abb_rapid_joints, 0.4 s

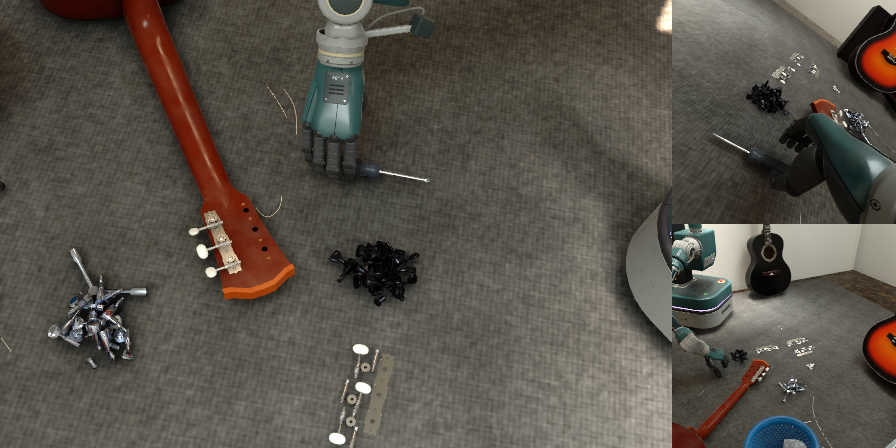R joints -5 60 4 61 103 -73 -79, 378 -518 56, -9 11 -99, 74 68 0, 46, tips 15 16 124, 21 77 125, 4 78 125, -13 77 122, -28 80 110. Torso joints 9. Camera 823 -87 1004, -34 -33 -88, -80 60 8
MoveAbsJ [-5.0,60.2,4.3,61.4,103.3,-72.6,-78.9], vmax, fine, tool0;
g_MoveTo 45.8;
Set_thumb [15.3,16.5,124.0];
Set_index [20.9,77.1,125.1];
Set_middle [3.7,77.6,124.9];
Set_ring [-13.0,77.2,121.8];
Set_little [-27.9,79.5,109.5];
Set_torso [8.7];

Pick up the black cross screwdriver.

MoveAbsJ [-4.9,59.2,4.2,60.2,103.0,-72.2,-81.0], vmax, fine, tool0;
g_MoveTo 41.8;
Set_thumb [15.3,22.5,124.0];
Set_index [20.9,75.1,125.1];
Set_middle [3.7,76.6,124.9];
Set_ring [-13.0,76.2,121.8];
Set_little [-27.9,77.5,109.5];
